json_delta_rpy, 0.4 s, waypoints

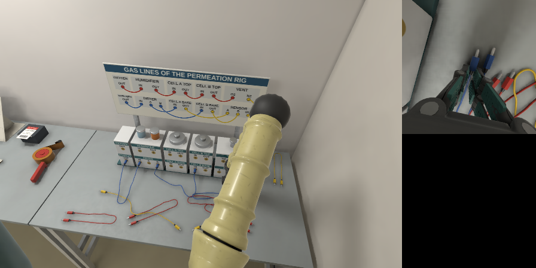R 580 -593 868, -1 -3 -100, -95 32 0, 12. Camera -8 -194 1945, 69 -25 -68, -32 -95 3

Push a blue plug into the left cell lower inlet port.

{"arm": {"position": {"x": 2.6, "y": 5.7, "z": 13.4}, "rotation": {"roll": 0.3, "pitch": -0.1, "yaw": 0.0}, "grip": 0.00}}
